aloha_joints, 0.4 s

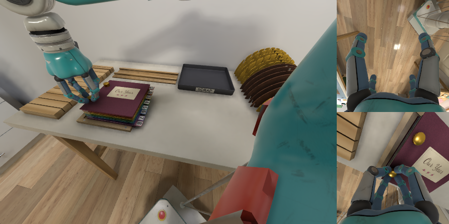R joints 70 27 -72 82 74 -84 -133, 476 -80 45, 1 0 -100, -94 -35 -1, 13, tips 0 -14 123, 13 0 123, 0 13 122, -14 0 123. L joints 80 105 -58 110 -67 103 -62, 344 465 347, 0 1 -100, 0 -100 -1, 126, tips 0 73 123, 73 0 123, 0 -73 123, -73 0 123. Torso joints 476. Base. Head -45 46. Camera 133 -57 248, 49 -49 -72, -71 -71 0
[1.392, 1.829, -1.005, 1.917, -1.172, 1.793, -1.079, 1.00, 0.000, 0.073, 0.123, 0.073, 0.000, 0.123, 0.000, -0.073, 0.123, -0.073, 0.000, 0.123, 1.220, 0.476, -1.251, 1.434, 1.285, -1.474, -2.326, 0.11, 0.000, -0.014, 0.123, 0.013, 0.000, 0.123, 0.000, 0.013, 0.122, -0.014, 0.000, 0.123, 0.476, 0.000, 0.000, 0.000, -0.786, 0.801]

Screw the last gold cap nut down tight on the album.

[1.392, 1.830, -1.005, 1.918, -1.172, 1.793, -1.078, 1.00, 0.000, 0.073, 0.123, 0.073, 0.000, 0.123, 0.000, -0.073, 0.123, -0.073, 0.000, 0.123, 1.210, 0.473, -1.234, 1.437, 1.272, -1.488, -2.161, 0.00, 0.000, -0.007, 0.120, 0.002, 0.000, 0.118, 0.000, 0.005, 0.118, -0.004, 0.000, 0.118, 0.476, 0.000, 0.000, 0.000, -0.784, 0.801]
